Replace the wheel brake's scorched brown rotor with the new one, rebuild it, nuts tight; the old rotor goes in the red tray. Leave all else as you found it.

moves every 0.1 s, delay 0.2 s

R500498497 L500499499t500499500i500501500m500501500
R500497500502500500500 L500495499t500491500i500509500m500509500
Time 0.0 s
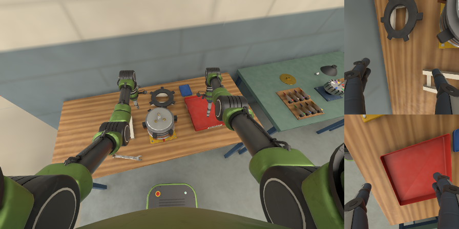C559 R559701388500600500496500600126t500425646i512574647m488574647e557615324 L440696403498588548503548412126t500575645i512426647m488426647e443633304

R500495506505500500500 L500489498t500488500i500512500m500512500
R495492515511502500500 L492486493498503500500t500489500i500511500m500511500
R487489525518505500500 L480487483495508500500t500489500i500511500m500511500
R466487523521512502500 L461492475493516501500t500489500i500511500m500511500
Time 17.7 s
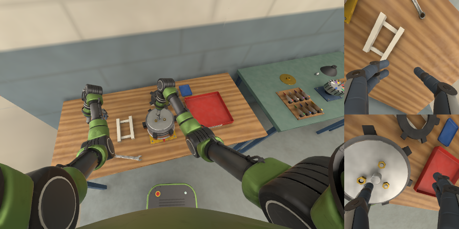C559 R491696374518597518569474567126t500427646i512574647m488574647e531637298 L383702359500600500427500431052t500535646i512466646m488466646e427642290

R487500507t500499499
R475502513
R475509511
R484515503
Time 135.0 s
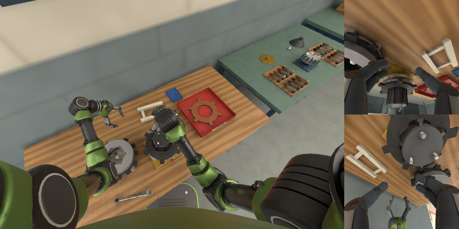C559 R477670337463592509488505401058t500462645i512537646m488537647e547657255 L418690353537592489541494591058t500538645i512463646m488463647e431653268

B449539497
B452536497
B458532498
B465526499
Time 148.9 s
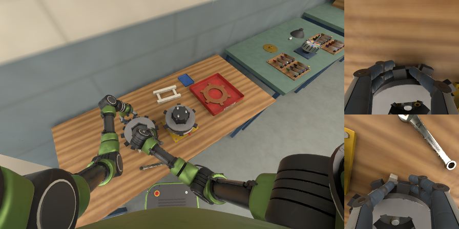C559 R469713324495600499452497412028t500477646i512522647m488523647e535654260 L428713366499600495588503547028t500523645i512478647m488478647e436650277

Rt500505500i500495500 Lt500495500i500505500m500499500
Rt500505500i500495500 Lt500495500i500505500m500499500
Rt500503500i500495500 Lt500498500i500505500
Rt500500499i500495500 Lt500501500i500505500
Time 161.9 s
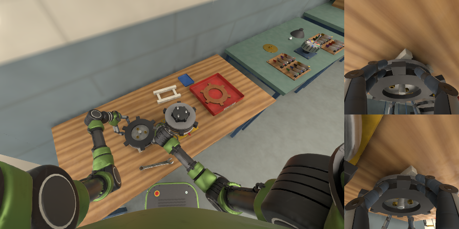C559 R473711338465593510487506401057t500464645i512537647m488539647e550657252 L423711352536593491539494592058t500536646i512463647m488461647e435655263

R492438502 L510443496t500504500m500505500
R495429502t500495500m500496499 L514435497m500505500
R501425503500499503500m500496499 L520430499499503498500m500505500
R516430507500500503500m500496499 L536435505499504498500
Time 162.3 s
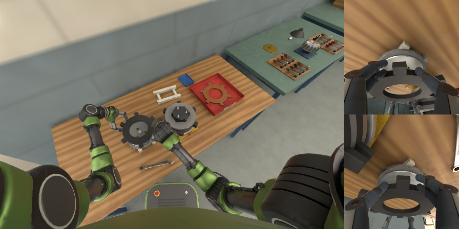C559 R473697338465593510486506401058t500463646i512537647m488538647e550657252 L423697352535593491539494592058t500538646i512463647m488462646e435655264

R533441511500502503500 L554445512499506498500t500503500
R549457515501503503500t500496501m500496500 L570461518499507498500
R559471517501504503500m500495500 L581474522499508498500
R564482519501505503500 L586485524499509498500
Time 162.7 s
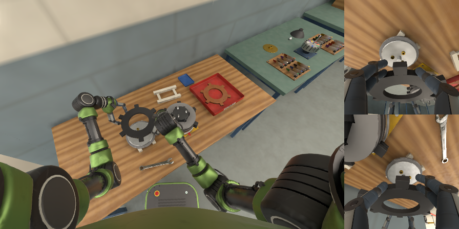C559 R481677340465593511484506401059t500462645i512537647m488538646e550657254 L431678355535593490541495591059t500538645i512463647m488463646e436653269

R566490519501505503500 L588492525500509497500m500505500
R566494520501505503500 L589496525500509497500
R566497520501505502500 L589499524500509497500
R565498520501505502500 L589500524500509498500m500504500
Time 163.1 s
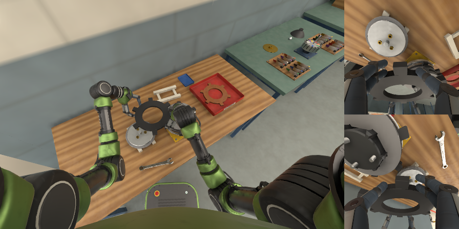C559 R506672346465593514476506403059t500461646i512537647m488537646e554658250 L457673365534593486548495588059t500539645i512463647m488463646e441651276

R564499520501505502500 L587501523500509498500t500502501
R557501518501504502500t500498501 L580503520500508498500
R547504516501503502500m500496500 L569506516500508498500t500501501
R529512511501502502500 L549513508
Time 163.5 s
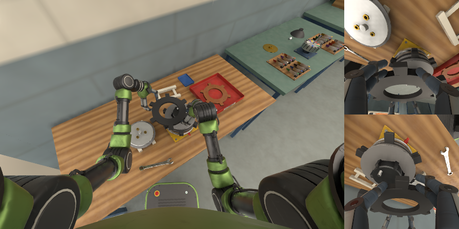C559 R526673351466593516470506405059t500461646i512537647m488537646e555658248 L478673373533593484553495584059t500539645i512463647m488463646e448647286

R512518507t500498500 L531520501
R499521503 L517522496
R493518502m500495500 L511520494t500501500
R491511502 L509514493
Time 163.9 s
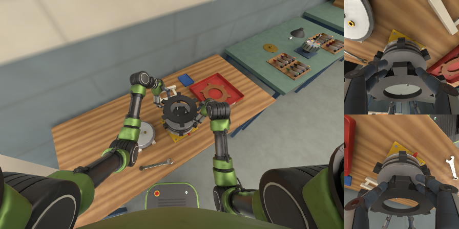C559 R537678354467593517466505406059t500462646i512537647m488538647e555658247 L491678378532593483557495582059t500539646i512463647m488463647e451645288

hold
hold
hold
hold
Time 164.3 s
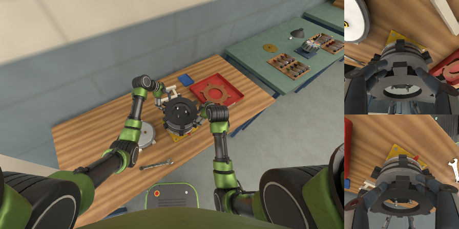C559 R537682354467593517466505406059t500462645i512537647m488538647e556658246 L491682378533593483557495582059t500538646i512463647m488463647e452645288

Rm500494499 Lt500501500
R491498503 L509501494
R491499503 L509503494499502497500
R491502503501499501500 L509506495
R491504503 L509508495
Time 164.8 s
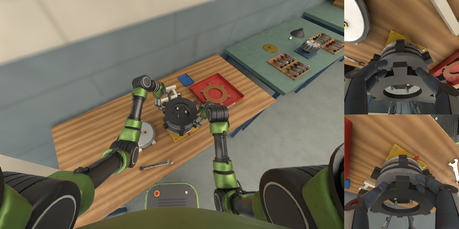C559 R537682354467593517466506406059t500461645i512537647m488537647e556658245 L491683378533593483557495582059t500538645i512463647m488463646e451645288

R491506503t500498500 L509509494
R491507503 L508510494
R491507502 L508510493
R491506502t500499501 L509509493m500505500
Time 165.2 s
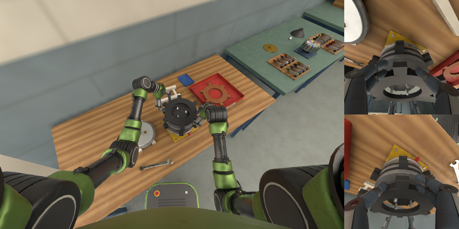C559 R537685354469593517466506406059t500461645i512537647m488537647e556658245 L491685378534593483557495582059t500538645i512463647m488463646e451645288

R492504503 L509507494499502498500
R492502503m500494499
L509502494t500501500
hold
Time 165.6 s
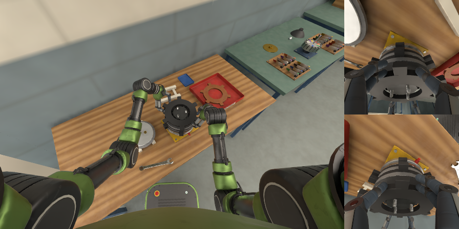C559 R537687354469593517466506406059t500461646i512537647m488537647e556658244 L491688378534593483557495582059t500538645i512463647m488463646e451645288

R491497503501498503500 Lt500500501
hold
Rt500499500 Lm500506500
R492496503t500500501 Lt500501500
Rt500497500i500502500m500496499 Lt500503500i500498500m500504501
R492499503 L509502493m500504500
